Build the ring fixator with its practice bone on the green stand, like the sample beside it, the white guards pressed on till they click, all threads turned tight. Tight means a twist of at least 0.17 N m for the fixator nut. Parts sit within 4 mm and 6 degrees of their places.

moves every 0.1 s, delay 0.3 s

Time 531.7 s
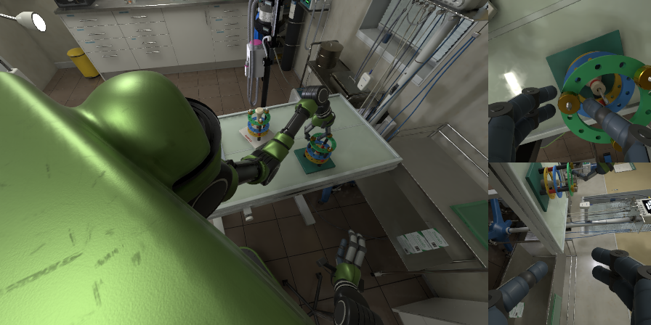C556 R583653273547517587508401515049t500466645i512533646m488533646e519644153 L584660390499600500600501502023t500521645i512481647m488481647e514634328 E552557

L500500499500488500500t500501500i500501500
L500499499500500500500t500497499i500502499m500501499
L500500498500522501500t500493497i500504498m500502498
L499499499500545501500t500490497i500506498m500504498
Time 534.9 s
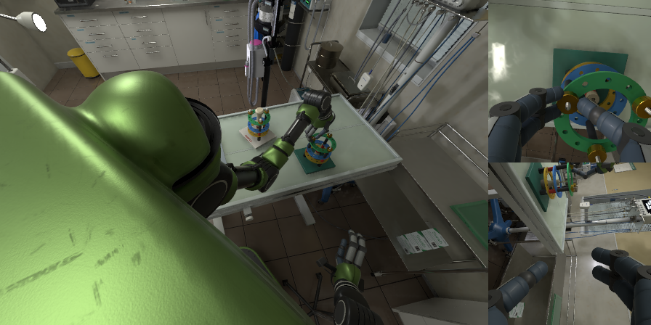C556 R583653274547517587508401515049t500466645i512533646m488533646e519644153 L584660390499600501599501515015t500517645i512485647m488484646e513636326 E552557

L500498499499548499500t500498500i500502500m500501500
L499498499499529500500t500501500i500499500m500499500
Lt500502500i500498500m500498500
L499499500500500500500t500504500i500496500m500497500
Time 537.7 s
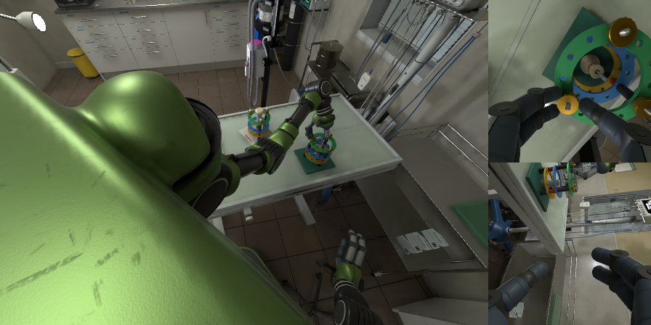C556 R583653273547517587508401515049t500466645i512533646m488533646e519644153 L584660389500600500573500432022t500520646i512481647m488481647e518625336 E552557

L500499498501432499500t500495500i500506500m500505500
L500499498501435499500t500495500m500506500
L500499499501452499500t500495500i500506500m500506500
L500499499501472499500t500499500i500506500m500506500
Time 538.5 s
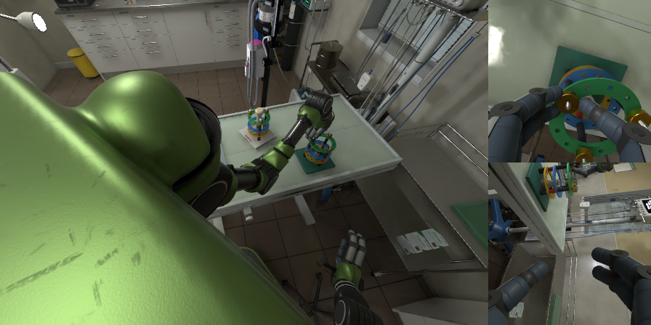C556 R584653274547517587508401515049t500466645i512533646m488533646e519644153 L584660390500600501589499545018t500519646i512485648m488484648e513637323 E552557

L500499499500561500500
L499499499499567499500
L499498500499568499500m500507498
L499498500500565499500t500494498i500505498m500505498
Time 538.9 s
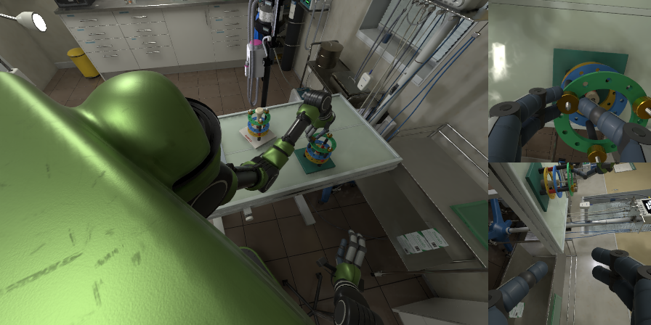C556 R584653274547517587509401515049t500466645i512533646m488533646e519644153 L584660390499600501599501515016t500517645i512485647m488484647e513636325 E552557

L500498499500548499500t500498500i500502500m500502500
L500498499500529500500t500501500i500499500m500499500
Lt500502500i500498500m500498500
L499499500500500500500t500503500i500497500m500497500
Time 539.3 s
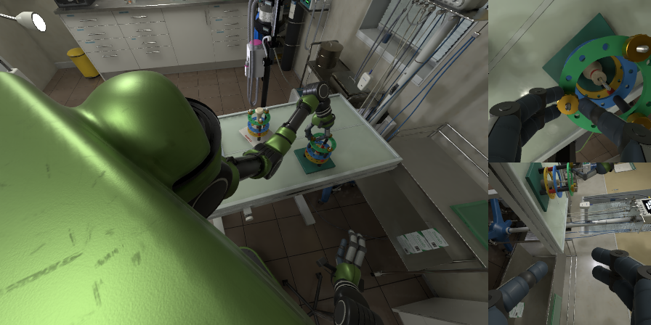C556 R583653273547517587508401515049t500466645i512533646m488533646e519644153 L584660389500600501576501434017t500518645i512485647m488483647e517626335 E552557

L499499500500478500500t500504500i500496500m500496500
L499500499500455500500t500506500i500493500m500494500
L499499499500439500500t500504500
L499499498500433499500t500495500i500506500m500506500
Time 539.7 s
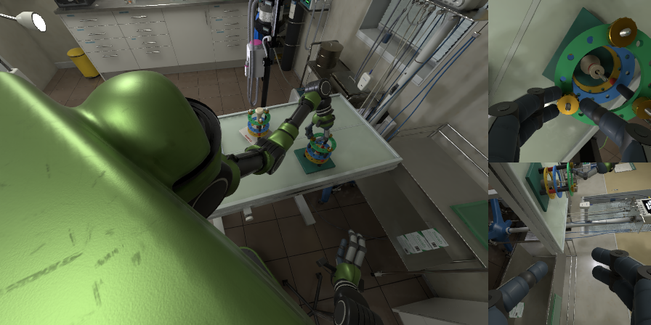C556 R583653273547517587508401515049t500466645i512533646m488533646e519644153 L584660390500600501570500429022t500520645i512482647m488481647e519624337 E552557

L500499499500432499500t500495500i500506500m500505500
L500499499501435499500m500506500
L501499499501452499500t500495500i500507499m500506499
L501499499501472499500m500506500
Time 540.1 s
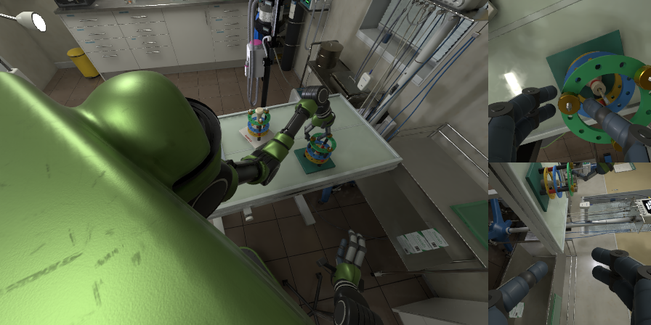C556 R583653273547517587508401515049t500466645i512533646m488533646e519644153 L584660390499600500600501492026t500522645i512480647m488479647e514632330 E552557

Lt500495500i500501500m500502500
L499499499500500500500t500498499i500502499m500502499
L499499499500522501500t500495498i500505498m500504498
L499499499500545501500t500493497i500508497m500507497
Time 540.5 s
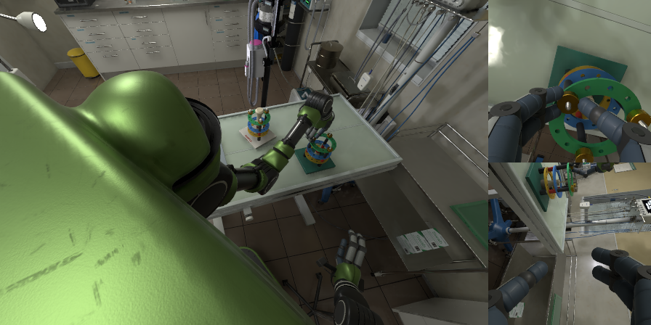C556 R584653274547517587508401515049t500466645i512533646m488533646e519644153 L584660390500600501589499545016t500518646i512485647m488484647e513637324 E552557

L500499499500561500500t500492497
L499499499500567500500t500493498m500506498
L499499499499568499500t500493497m500506498
L499498499499565500500t500494498i500506498m500505498
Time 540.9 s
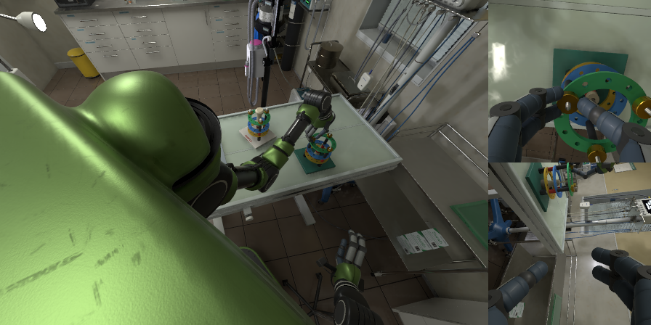C556 R584653274547517587509401515049t500466645i512533646m488533646e519644153 L584660390499600501600501505015t500517645i512485647m488485646e513634327 E552557

L500498499499548499500t500498499i500502499m500502499
L500498499499529500500t500501500i500499500m500499500
Lt500502500i500497500m500498500
L499498500500504500500t500503500i500496500m500497500
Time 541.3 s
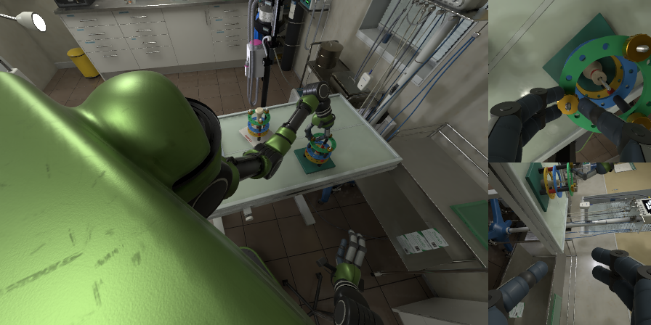C556 R583653273547517587508401515049t500466645i512533646m488533646e519644153 L584660389500600501576501435015t500517645i512485647m488485646e518626336 E552557

Lt500504500i500495500m500496500
Lt500506500i500493500m500493500
L499500499
Lm500496500
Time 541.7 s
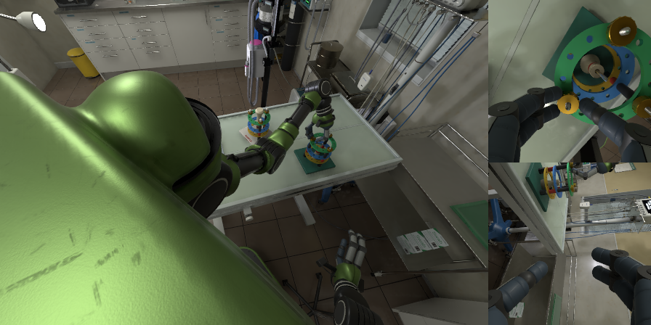C556 R583653273547517587508401515049t500466645i512533646m488533646e519644153 L584660390500600500568500427022t500520645i512482647m488481647e519624337 E552557

hold
hold
L499500498
hold
L500500499
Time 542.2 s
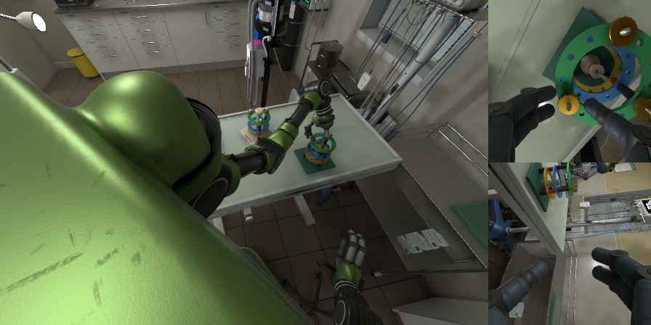C556 R583653273547517587508401515049t500466645i512533646m488533646e519644153 L584660390500600500568500427032t500525645i512476647m488476647e519624337 E552557

hold
hold
L499499499
L499499499500488500500
L499499499500466500500
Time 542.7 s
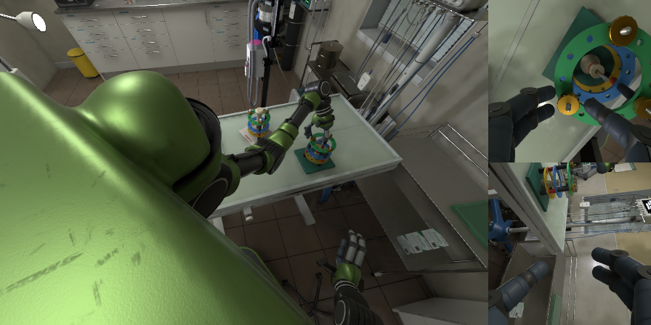C556 R583653273547517587508401515049t500466645i512533646m488533646e519644153 L584660390500600500568500427032t500525645i512476647m488476647e519624337 E552557

L499499499500446500500
L499499499500435500500
L499499498501433499500t500496500i500505500m500505500
L500499498501432499500
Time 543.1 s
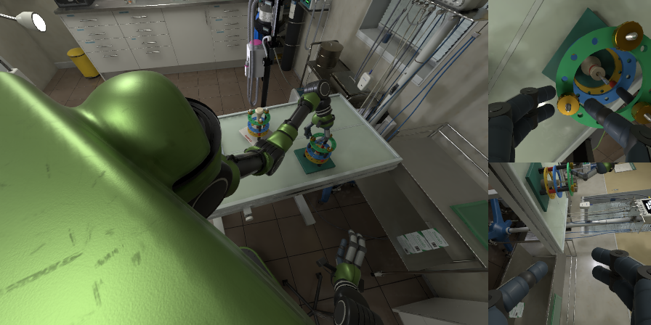C556 R583653273547517587509401515049t500466645i512533646m488533646e519644153 L584661390500600500583501445032t500525645i512476647m488476647e516629333 E552557

L500499499501443499500t500496500i500505500m500505500
L501499499500462499500t500496500i500505500m500505500
L500499499500481499500t500496500i500505500m500505500
Lt500496500i500505500m500505500
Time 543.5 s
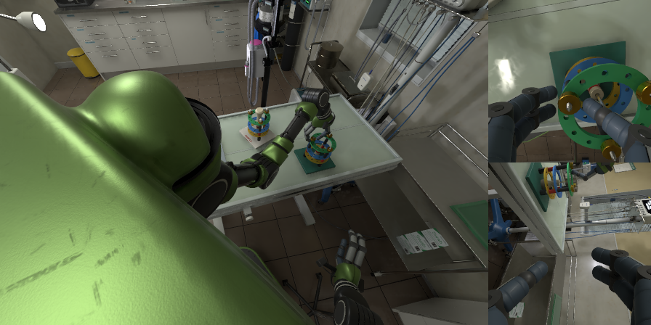C556 R584653273547517587508401515049t500466645i512533646m488533646e519644153 L584661390499600500599501513027t500523645i512479647m488479647e513635327 E552557

L499499499501511500500t500496500i500501500m500505500
L499500499500535501500t500498499i500502499m500502499
L499500499500554501500t500495498i500505498m500504498
L499499500500565500500t500492497i500508497m500505498
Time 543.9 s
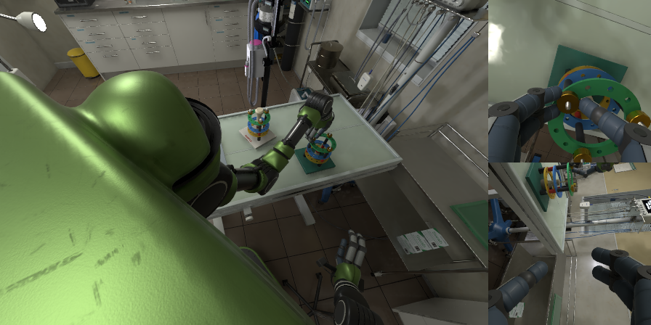C556 R584653274547517587509401515049t500466645i512533646m488533646e519644153 L584660390500600500589500546019t500519645i512483647m488483647e513637323 E552557

L499499500500568499500
L500498500499568500500t500492498i500507498
L500498499499557500500t500496499i500503499m500502499
L500498499499538500500t500501500i500499500m500499500
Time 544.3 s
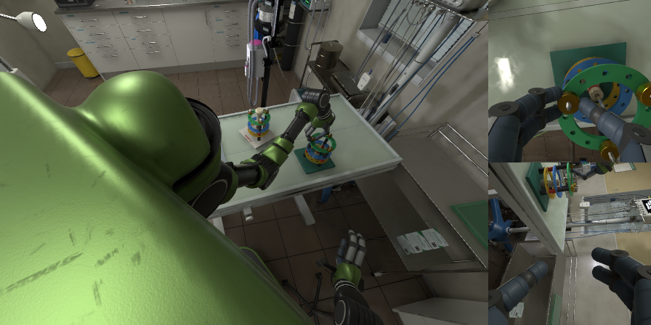C556 R584653274547517587509401515049t500466645i512533646m488533646e519644153 L584661390499600501599501484015t500517645i512485646m488486646e514632331 E552557

L499498499499519499500t500502500i500498500m500498500
Lt500503500i500497500m500497500
L499499499500490500500t500504500i500496500m500496500
L499500499501466501500t500506500i500494500m500493500
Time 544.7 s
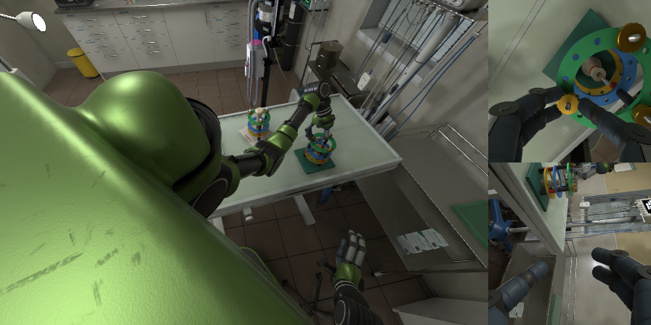C556 R583653273547517587508401515049t500466645i512533646m488533646e519644153 L584661389500600501571501429017t500518645i512484647m488485646e518624336 E552557

L499500499500446500500i500494500
L499499499500435499500i500496500
L500499499500433499500t500496500i500505500m500505500
L500499499501432499500t500496500i500505500m500505500
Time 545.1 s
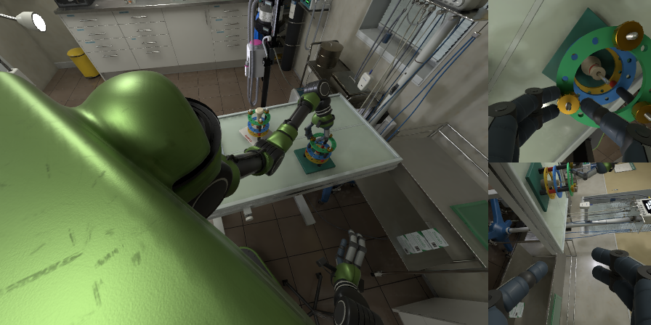C556 R583653273547517587508401515049t500466645i512533646m488533646e519644153 L584661390499600501583501445027t500523645i512479647m488479646e516629333 E552557

L501499499501443499500t500496500i500505500
L501499499501462499500t500496500i500505500m500505500
L500499499500481500500t500496500i500505500m500505500
L499499499500493500500t500496500i500505500m500505500
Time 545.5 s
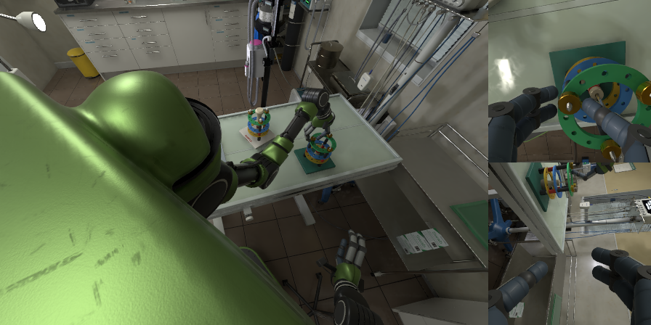C556 R584653273547517587508401515049t500466645i512533646m488533646e519644153 L584661390499600500599501513025t500522645i512480647m488480647e513635327 E552557

L499499499500511500500t500499500i500501500m500501500
L499499498500535500500t500496499i500503499m500503499
L499499499500555501500t500493497i500505497m500505497
L499499499500565500500t500491497i500507497m500506498
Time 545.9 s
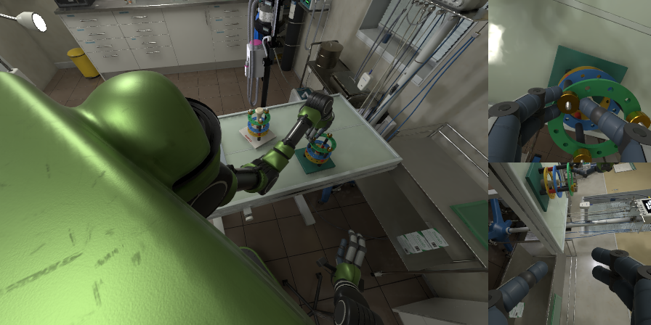C556 R584653274547517587508401515049t500466645i512533646m488533646e519644153 L584660390500600500589500545018t500519646i512484647m488484647e513637324 E552557

L500499500500567500500t500493497i500507497m500505498
L500499499499568499500t500492497i500507498m500506498
L499498499499557499500t500496499i500503499m500503499
L499498499499538499500t500501500i500499500m500500499
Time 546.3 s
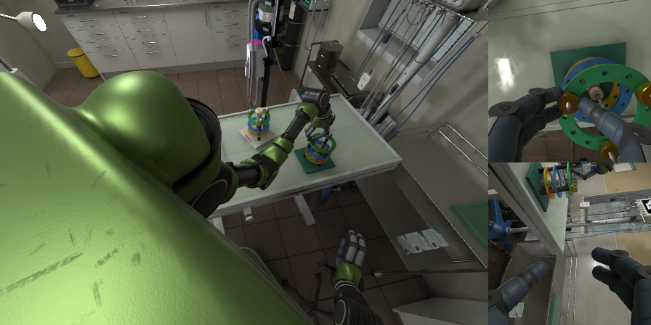C556 R584653274547517587508401515049t500466645i512533646m488533646e519644153 L584661390499600501599501484015t500517645i512485646m488486646e515632331 E552557

L499498499499519500500t500502500i500498500m500498500
Lt500503500i500497500m500497500
Lt500504500i500496500m500496500
Lt500506500i500494500m500493500
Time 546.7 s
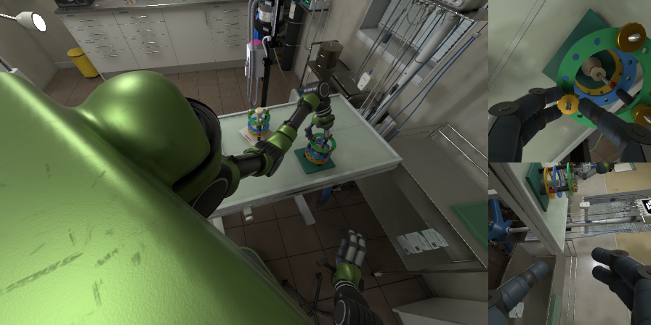C556 R583653273547517587508401515049t500466645i512533646m488533646e519644153 L584661389500600501573500431016t500518645i512484646m488485646e518625336 E552557

L500500499500500500500t500504500
Lt500503500i500496500
hold
L499499499501488500500
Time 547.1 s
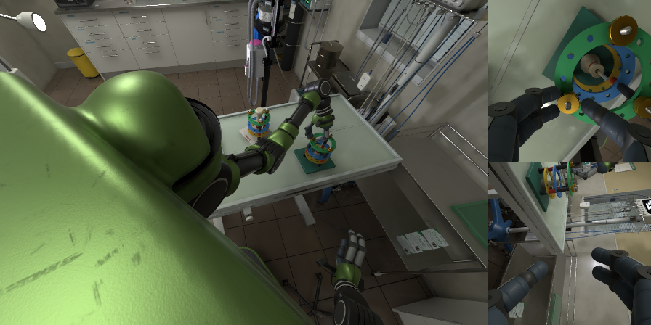C556 R583653273547517587508401515049t500466645i512533646m488533646e519644153 L584660389500600500568500427024t500522645i512480646m488481646e519624337 E552557

L499499499501466500500
L499499499500446500500
L499499499500435499500
L499499499500433499500
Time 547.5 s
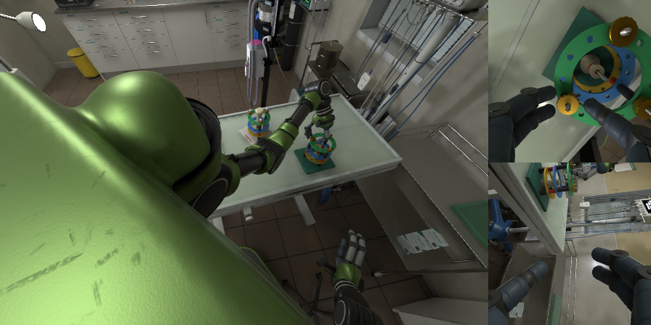C556 R583653273547517587509401515049t500466645i512533646m488533646e519644153 L584661390500600501574501432031t500525645i512476646m488477646e517626335 E552557

L500499498501432499500
L501499499501443499500t500496500i500505500m500504500
L501499499501462499500
L500499499500481499500
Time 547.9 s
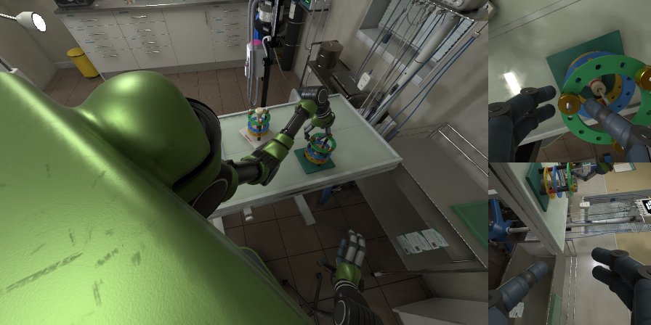C556 R583653273547517587508401515049t500466645i512533646m488533646e519644153 L584661390499600500600501492031t500525645i512476646m488477646e514633329 E552557

L499499499500493500500t500496500i500505500m500504500
Lt500496500i500505500
Li500505500m500504500
Lt500499500i500505500
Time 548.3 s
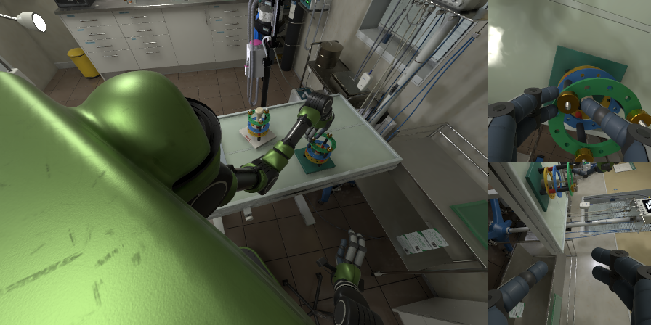C556 R583653274547517587509401515049t500466645i512533646m488533646e519644153 L584661390500600501590499544024t500521645i512481646m488480646e513637324 E552557

Lt500501501i500499500m500504501
Lt500497499i500503499m500501500
Lt500490496i500508497m500506498
L500500499500513500500t500484494i500512496m500509496
L499499499500535500500t500488496i500510497m500507497
L499499499500554500500i500510496m500507497
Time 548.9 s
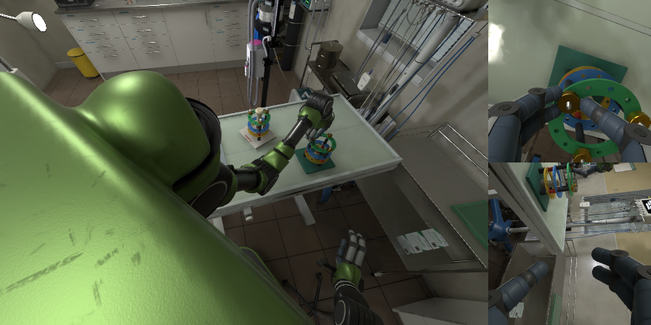C556 R584653274547517587508401515049t500466645i512533646m488533646e519644153 L584660390500600501589500546019t500520646i512484647m488484647e513637323 E552557

L499499500500564500500m500508497
L499499500500567500500t500488496i500510496
L499499500499568500500t500487495i500511496m500510497
L500499499499558499500t500485494i500512495m500511496
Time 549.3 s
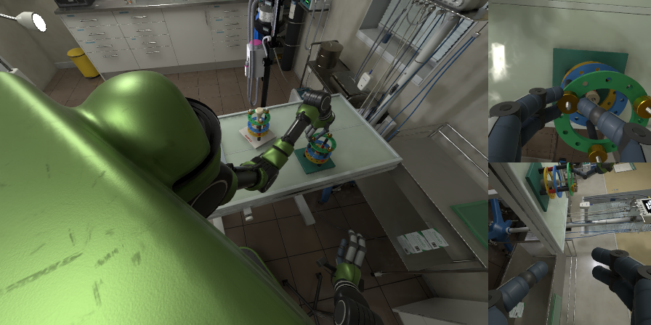C556 R583653274547517587509401515049t500466645i512533646m488533646e519644153 L584661390499600501600501505016t500517645i512485647m488484646e514634328 E552557

L500498499499539499500t500484493i500513495
L500498500499520500500
L499498500500507500500t500485494m500512495
hold
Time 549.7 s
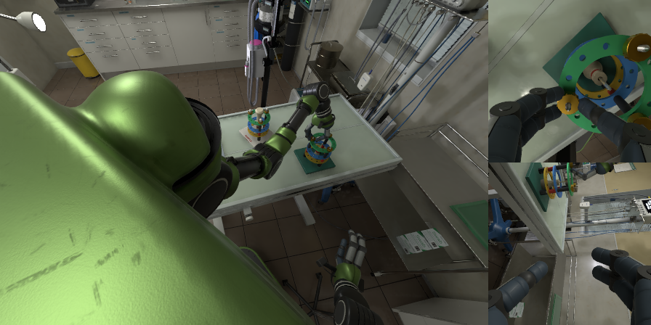C556 R584653274547517587508401515049t500466645i512533646m488533646e519644153 L584661390500600501580501440015t500517645i512485646m488485646e517627335 E552557

hold
hold
Lt500492497i500507498m500506498
Lt500499500i500501500m500501500
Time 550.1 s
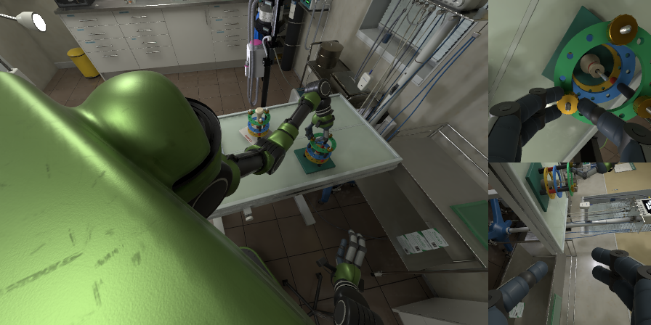C556 R583653274547517587508401515049t500466645i512533646m488533646e519644153 L584661389500600500568500427015t500517645i512485646m488485646e518624337 E552557

Lt500501500i500499500m500498500
L500499500t500502500i500497500m500497500
Lt500503500i500496500m500496500
Lt500506500i500493500m500494500
Lt500506500
Lt500503500
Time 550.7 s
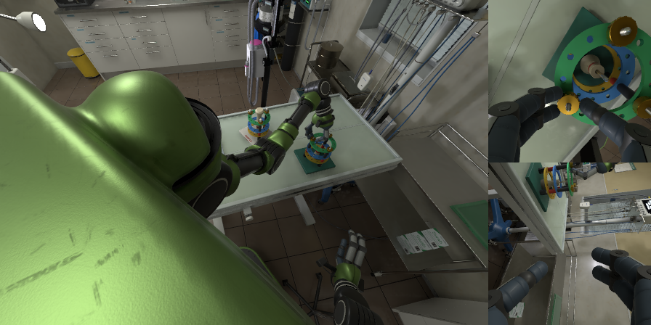C556 R583653273547517587508401515049t500466645i512533646m488533646e519644153 L584660390500600501568500427021t500520645i512482647m488482646e519624337 E552557

Lt500501500m500498500
Li500499500
hold
hold
L499499499500488500500
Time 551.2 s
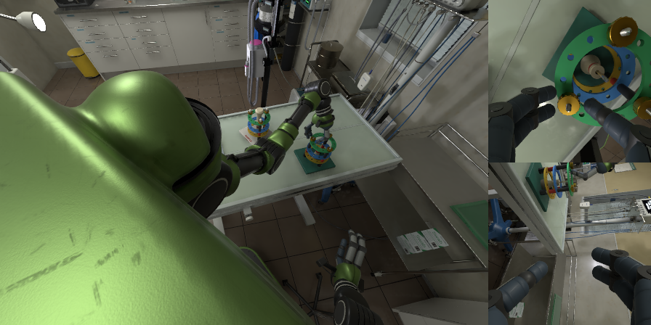C556 R583653273547517587508401515049t500466645i512533646m488533646e519644153 L584661390500600501568500427032t500525645i512477647m488476646e519624337 E552557

L499499499500466500500
L499499499500446500500
L499499499500435500500
L500499498500433499500
L500499498501432499500
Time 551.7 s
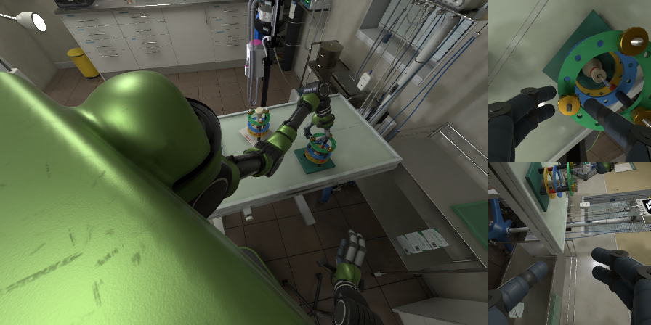C556 R583653273547517587509401515049t500466645i512533646m488533646e519644153 L584661390499600501588501453032t500525645i512477647m488476646e516629333 E552557

L500499499501443499500t500496500i500506499m500505500
L501499499501462499500
L500499499500481499500t500496500i500505500
Lt500496500i500504500m500505500
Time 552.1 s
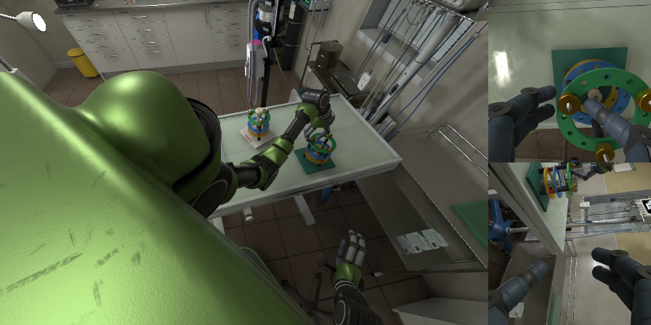C556 R584653274547517587508401515049t500466645i512533646m488533646e519644153 L584661390499600500597501523032t500525645i512477647m488476646e513635327 E552557

Lt500496500i500504500m500505500
Lt500496500i500505500
Lt500496500i500499500m500505500
Lt500498499i500502499m500502499
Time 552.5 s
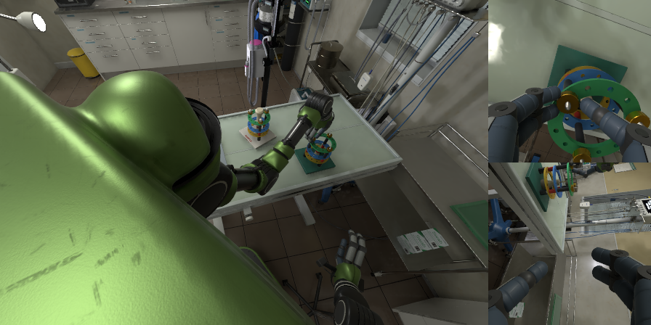C556 R584653274547517587508401515049t500466645i512533646m488533646e519644153 L584661390500600500589499546020t500519645i512482647m488483646e513637323 E552557

Lt500492496i500507497m500507497
Lt500486494i500513495m500511495
L499499499500513500500t500489496i500510497m500508497
L499499499500534501500m500508497
L499499499500554501500t500491497
L499499499500564500500
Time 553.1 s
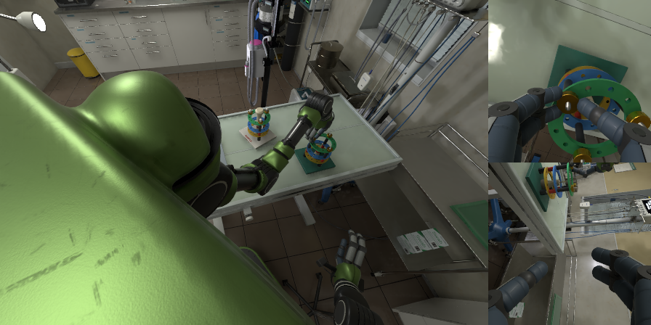C556 R583653274547517587509401515049t500466645i512533646m488533646e519644153 L584661390500600500589500545015t500516644i512484646m488485646e513637323 E552557

L499498500500568499500t500489496i500510497
L499498500500569499500t500487495i500511496m500508497
L500498500499558499500t500486494i500513495m500509497
L500498500499539499500
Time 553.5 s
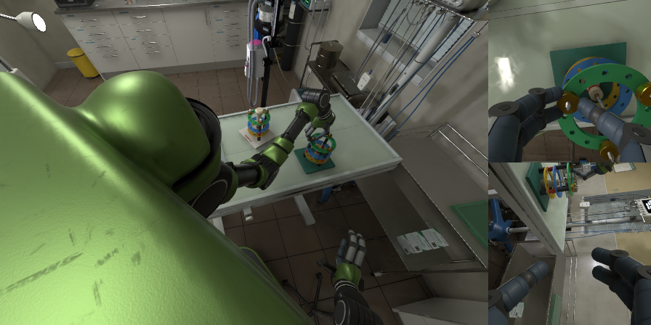C556 R583653274547517587508401515049t500466645i512533646m488533646e519644153 L584661389499600501599501485014t500516644i512484646m488487646e514632331 E552557

L500498501499520500500
L500498501500508500500m500510496
L500498501
hold
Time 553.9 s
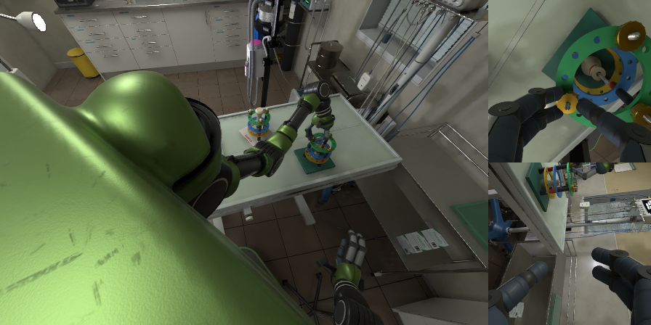C556 R584653274547517587508401515049t500466645i512533646m488533646e519644153 L584661389500600500573500432014t500516644i512484646m488487646e518625336 E552557

hold
Lt500493498i500507498m500504499
Lt500499500i500501500m500500501
Lt500502500i500499500m500498500
Lt500503500i500497500m500497500
Lt500503499i500496499m500496499
Lt500506500i500494500m500493500
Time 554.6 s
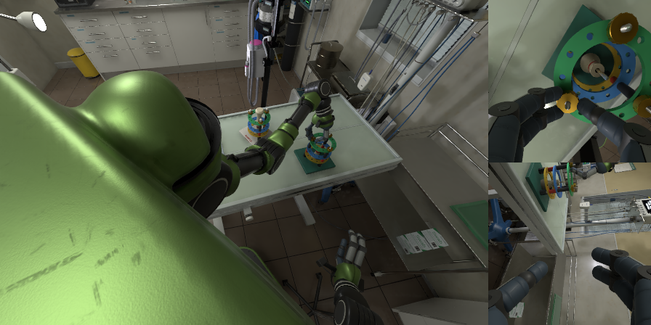C556 R584653274547517587508401515049t500466645i512533646m488533646e519644153 L584661389500600500568500427015t500517645i512483647m488487646e519624337 E552557

Lm500492500
hold
Lt500501501m500497500
Li500499500
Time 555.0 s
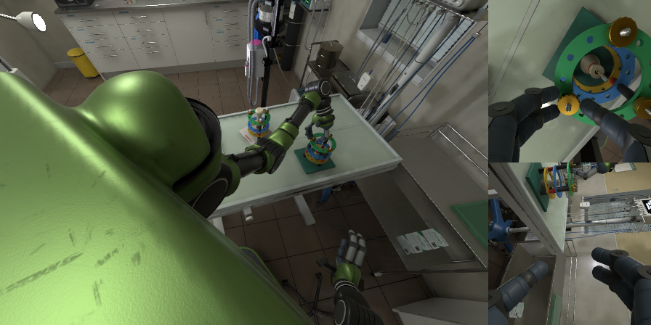C556 R584653274547517587509401515049t500466645i512533646m488533646e519644153 L584660390500600500568500427024t500521644i512480646m488482646e519624337 E552557

Lt500500501
hold
L499500499500488500500
L499499499500466500500
L499499499500446500500
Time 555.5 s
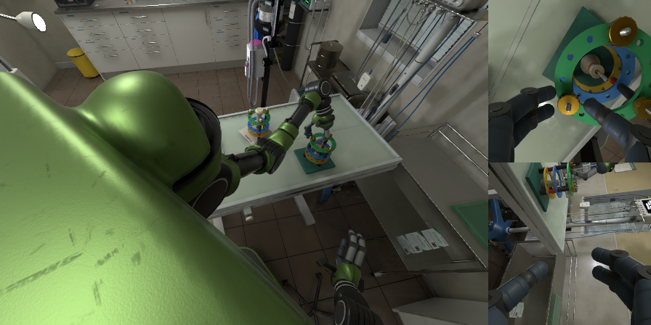C556 R583653273547517587508401515049t500466645i512533646m488533646e519644153 L584660390500600500568500427032t500525645i512476647m488476646e519624337 E552557

L499499499501435499500
L500499498501433499500
L500499498501432499500
L500498499500443499500t500494500i500505500m500504500
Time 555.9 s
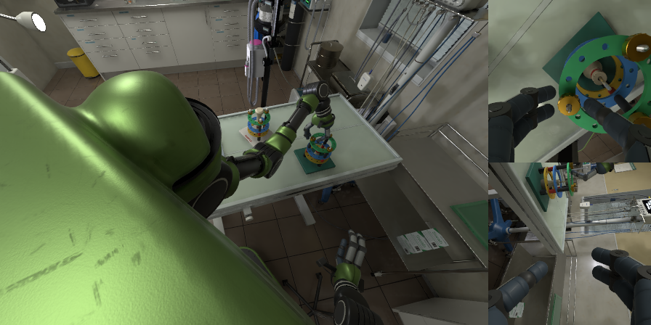C556 R583653273547517587508401515049t500466645i512533646m488533646e519644153 L584661390499600500592501462032t500525646i512476647m488476646e515631331 E552557

L500499499500462499500
L500499499500481499500t500494500i500505500m500504500
Lt500494500i500505500m500504500
Lt500494500i500505500m500504500
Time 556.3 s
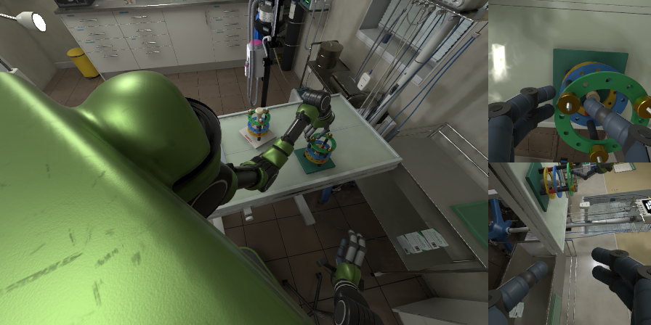C556 R584653274547517587508401515049t500466645i512533646m488533646e519644153 L584660390500600500595500530031t500524646i512477647m488476646e513636325 E552557

Lt500499500i500505500m500504501
Li500500499m500504500
Li500500499m500505500
Lm500506500
